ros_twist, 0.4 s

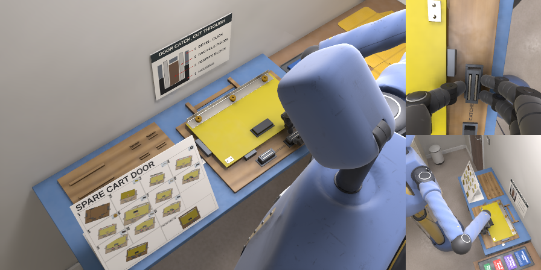R 347 -582 37, 0 0 -100, -97 24 0, 24, tips 0 -25 175, 15 22 177, -15 22 176. Base. Camera 17 407 1402, 36 -46 -81, -79 -62 1

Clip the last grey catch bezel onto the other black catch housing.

twist: {linear: {x: 0.006, y: 0.015, z: 0.091}, angular: {x: 0.00, y: 0.00, z: 0.00}}
gripper: {position: 0.059}
thumb: {thumb_x: 0.000, thumb_y: -0.037, thumb_z: 0.003}
index: {index_x: 0.000, index_y: 0.039, index_z: 0.003}
middle: {middle_x: 0.000, middle_y: 0.041, middle_z: 0.003}
cmd_vel: {linear: {x: 0.000, y: 0.000}, angular: {z: 0.000}}
